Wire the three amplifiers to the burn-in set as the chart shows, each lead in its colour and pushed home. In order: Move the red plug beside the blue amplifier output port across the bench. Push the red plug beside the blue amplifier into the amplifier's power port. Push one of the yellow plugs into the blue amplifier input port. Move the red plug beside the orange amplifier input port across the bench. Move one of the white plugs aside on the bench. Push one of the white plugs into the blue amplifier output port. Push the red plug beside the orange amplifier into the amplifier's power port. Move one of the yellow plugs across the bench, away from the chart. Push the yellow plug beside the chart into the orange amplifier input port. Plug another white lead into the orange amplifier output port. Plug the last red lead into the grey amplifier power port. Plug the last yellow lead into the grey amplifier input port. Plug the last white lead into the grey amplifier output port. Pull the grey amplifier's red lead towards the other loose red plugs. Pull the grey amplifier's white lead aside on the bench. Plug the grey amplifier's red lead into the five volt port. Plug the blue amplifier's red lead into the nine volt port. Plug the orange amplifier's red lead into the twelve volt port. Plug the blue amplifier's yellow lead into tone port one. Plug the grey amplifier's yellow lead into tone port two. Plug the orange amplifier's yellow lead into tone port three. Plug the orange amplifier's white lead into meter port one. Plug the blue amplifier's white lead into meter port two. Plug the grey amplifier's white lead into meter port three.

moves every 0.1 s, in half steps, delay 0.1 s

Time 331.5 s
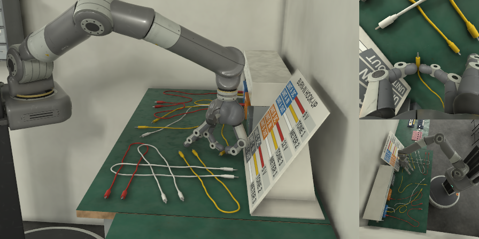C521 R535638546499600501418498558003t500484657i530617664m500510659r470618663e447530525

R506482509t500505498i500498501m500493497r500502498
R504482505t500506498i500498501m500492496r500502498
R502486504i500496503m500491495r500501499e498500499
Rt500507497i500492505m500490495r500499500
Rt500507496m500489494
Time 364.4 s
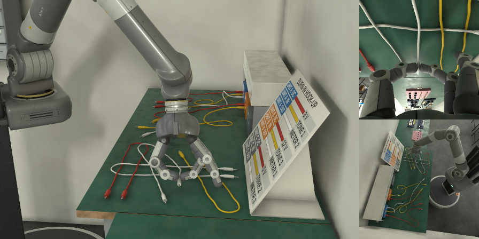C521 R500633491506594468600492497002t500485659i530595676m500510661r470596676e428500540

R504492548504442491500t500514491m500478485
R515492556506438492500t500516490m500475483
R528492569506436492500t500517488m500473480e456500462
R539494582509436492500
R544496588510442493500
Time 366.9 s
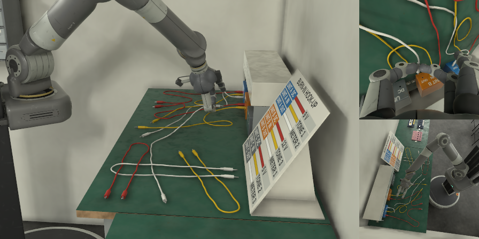C521 R534627626532588536513458590002t500485659i530593677m500510661r470593677e448512549

R564518508
R556524495
R540528493t500509494m500485490
R524520495t500511493m500483489
R511512498m500482488
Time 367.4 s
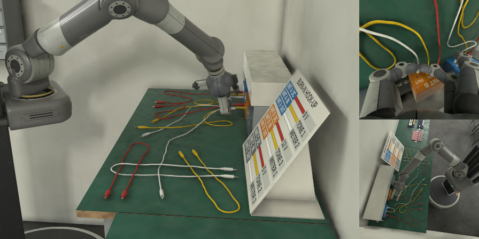C521 R549632630532587538513457589002t500485659i530594677m500510661r470594677e459524552

Rt500509494m500486491
hold
hold
hold
Ri500514493r500514493
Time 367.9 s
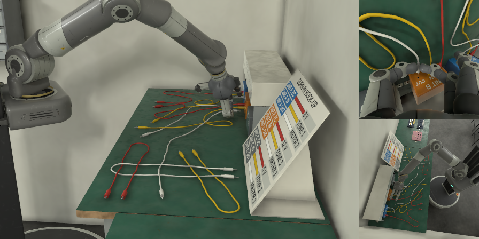C521 R551634630532587538513456589002t500485659i530594677m500510661r470594677e460525552

Ri500516491r500516491
Ri500516491r500516491
Ri500515490r500515490
Ri500514490r500515489
Ri500512490r500513490
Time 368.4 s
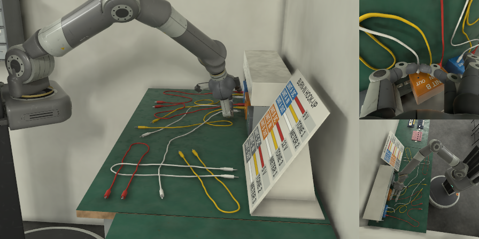C521 R551634630532587538513456589002t500485659i530613666m500510661r470613666e460525552

Ri500509493r500508493
hold
hold
R504500498501498498500
R508498499502498497500
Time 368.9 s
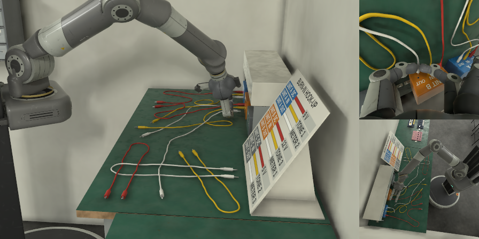C521 R551634630532587538513456589002t500485659i530626655m500510661r470625656e460525552

R510498497504498495500
R510498500504498495500
R508500499502498497500
R508500499502500497500
R507502500501500498500
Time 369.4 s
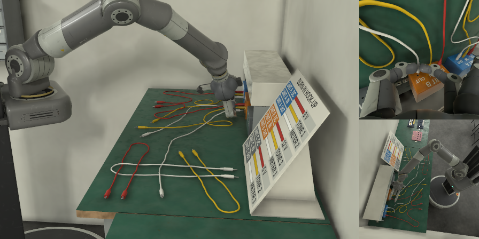C521 R553634630534585541509454588002t500485659i530626655m500510661r470626656e460527550

R506502499
R507502500
R507502500e504510495
hold
R504500498
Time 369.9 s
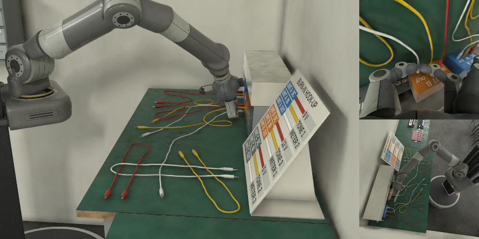C521 R555634630535584541509453588002t500485659i530626655m500510661r470626656e461529549

R507498500
R510500500
R511500498
R511498498
hold
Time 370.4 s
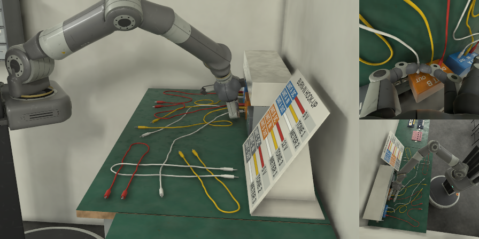C521 R556634630534584541509453588002t500485659i530626655m500510661r470626656e462531549

R506498499
hold
hold
hold
R506500499t500505498i500496503m500494497r500497503
